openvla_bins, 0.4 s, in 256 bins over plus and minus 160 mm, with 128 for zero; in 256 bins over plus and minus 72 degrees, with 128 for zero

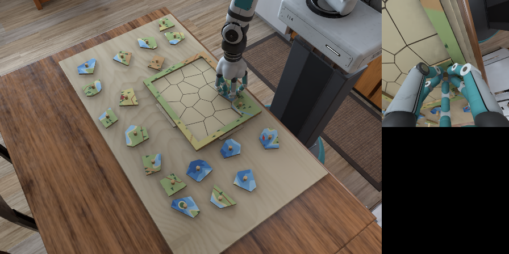R 141 -133 1100, 3 65 76, 66 56 -50, 25, tips 0 -20 146, 19 -6 146, 12 17 146, -12 17 146, -18 -5 146. Base. Camera 907, -1 -53 -85

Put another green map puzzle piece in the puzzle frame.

127 123 119 128 128 128 38 128 128 128 128 128 128 128 127 128 128 128 128 128 128 128 128 128 128
